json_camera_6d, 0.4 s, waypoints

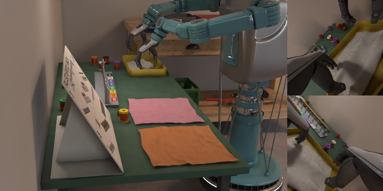R -36 -264 2023, -2 94 34, -95 9 -29, 52, tips 15 14 124, 21 81 125, 4 81 125. L 22 -159 1882, 11 93 34, 99 -13 2, 58, tips 15 -11 124, 21 -84 126, 5 -85 125. Base. Camera 535, 3 -94 -34
{"right": {"position": [-0.036, -0.264, 2.023], "rotation": [0.306, 0.333, -0.892, -0.952, 0.088, -0.294], "gripper": 0.052, "thumb": [0.015, 0.014, 0.124], "index": [0.021, 0.081, 0.125], "middle": [0.004, 0.081, 0.125]}, "left": {"position": [0.022, -0.159, 1.882], "rotation": [-0.060, -0.339, 0.939, 0.992, -0.128, 0.017], "gripper": 0.058, "thumb": [0.015, -0.011, 0.124], "index": [0.021, -0.084, 0.126], "middle": [0.005, -0.085, 0.125]}, "base": [0.000, 0.000, 0.000]}

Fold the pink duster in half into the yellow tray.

{"right": {"position": [-0.028, -0.251, 1.983], "rotation": [0.297, 0.330, -0.896, -0.955, 0.082, -0.286], "gripper": 0.058, "thumb": [0.015, 0.010, 0.124], "index": [0.021, 0.083, 0.125], "middle": [0.004, 0.083, 0.125]}, "left": {"position": [0.027, -0.190, 1.827], "rotation": [-0.060, -0.339, 0.939, 0.991, -0.130, 0.017], "gripper": 0.059, "thumb": [0.015, -0.010, 0.124], "index": [0.021, -0.085, 0.125], "middle": [0.004, -0.084, 0.125]}, "base": [0.000, 0.000, 0.000]}
